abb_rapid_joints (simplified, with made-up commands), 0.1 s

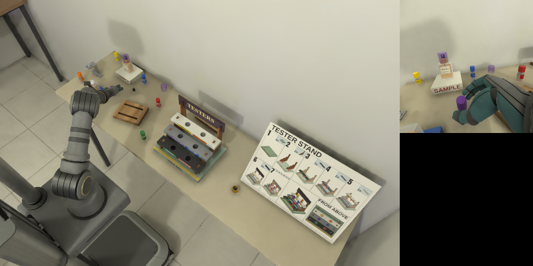R joints -27 53 26 95 51 -44 16, 517 395 56, 38 67 -64, 87 -50 0, 35, tips 13 15 104, 18 64 106, 4 63 106. Torso joints 583. Base. Camera 0 -592 1171, 44 36 -83, 64 -77 0
MoveAbsJ [-26.6,52.8,25.8,95.5,51.5,-44.1,16.1], v10, fine, tool0;
g_MoveTo 35.4;
Set_thumb [12.8,15.5,104.5];
Set_index [18.0,63.5,105.5];
Set_middle [3.8,63.3,105.5];
Set_torso [583.1];
Set_base [0.0,0.0,0.0];

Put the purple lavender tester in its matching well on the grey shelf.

g_MoveTo 21.0;
Set_thumb [12.8,23.7,104.5];
Set_index [19.0,56.4,104.6];
Set_middle [2.9,56.4,103.5];
Set_base [-0.1,0.0,0.0];
